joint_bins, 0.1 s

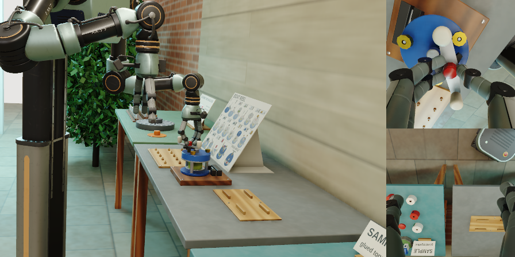R joints 0 54 125 59 -109 -91, 384 -371 349, 3 0 -100, -50 87 -1, 126, tips 0 -75 146, 12 74 147, -12 74 147. L joints -11 9 110 8 -99 53, 361 274 152, 1 1 -100, -64 -77 -1, 13, tips 0 15 145, 12 -15 149, -12 -13 146. Torso joints 931. Base. Camera 739 -1454 519, -21 96 -18, 97 22 7

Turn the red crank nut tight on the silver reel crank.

128 128 128 128 128 128 255 128 128 128 128 128 128 128 128 128 128 128 128 128 128 128 26 128 132 129 128 124 129 128 125 129 128 128 128 128
